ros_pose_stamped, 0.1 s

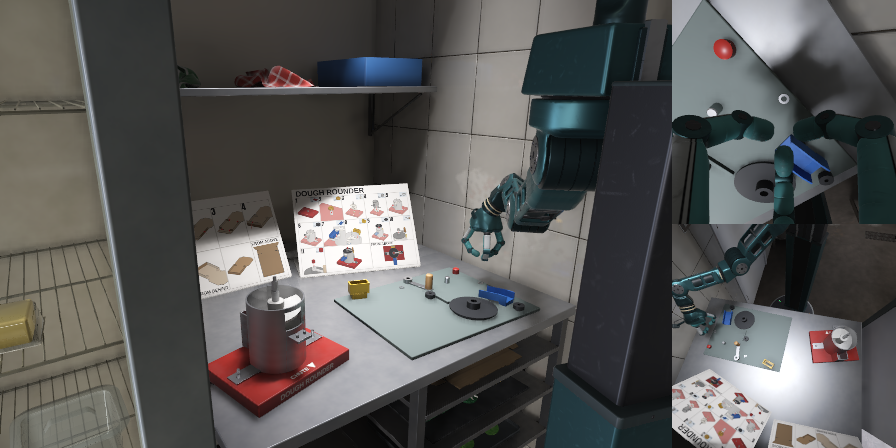R 627 -240 94, 0 0 -100, -84 -54 0, 21, tips 0 -19 136, 16 9 136, -16 9 136. Base. Camera -501 546 601, 92 -26 -29, -27 -96 -1
pose: {position: {x: 0.6270, y: -0.2400, z: 0.0936}, orientation: {x: -0.879, y: 0.478, z: 0.000, w: 0.001}}
gripper: {position: 0.0211}
thumb: {thumb_x: 0.0000, thumb_y: -0.0191, thumb_z: 0.1363}
index: {index_x: 0.0161, index_y: 0.0093, index_z: 0.1363}
middle: {middle_x: -0.0163, middle_y: 0.0094, middle_z: 0.1364}
base: {forward: 0.0000, left: 0.0000, turn_left: 0.000}

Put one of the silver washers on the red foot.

pose: {position: {x: 0.6271, y: -0.2401, z: 0.0705}, orientation: {x: -0.879, y: 0.478, z: 0.000, w: 0.001}}
gripper: {position: 0.0212}
thumb: {thumb_x: 0.0000, thumb_y: -0.0194, thumb_z: 0.1366}
index: {index_x: 0.0162, index_y: 0.0098, index_z: 0.1365}
middle: {middle_x: -0.0165, middle_y: 0.0095, middle_z: 0.1365}
